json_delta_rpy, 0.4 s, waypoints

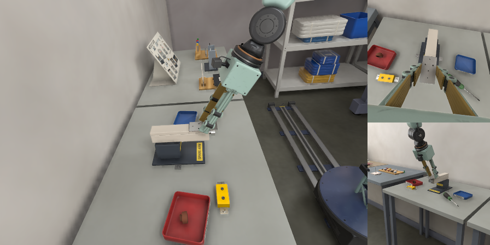R 883 129 152, 50 0 -86, 0 -100 0, 51. Camera 882 706 570, 11 -80 -58, -99 -6 -11

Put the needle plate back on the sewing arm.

{"arm": {"position": {"x": -0.4, "y": -0.1, "z": -4.3}, "rotation": {"roll": 0.1, "pitch": 0.0, "yaw": 0.0}, "grip": 0.27}}
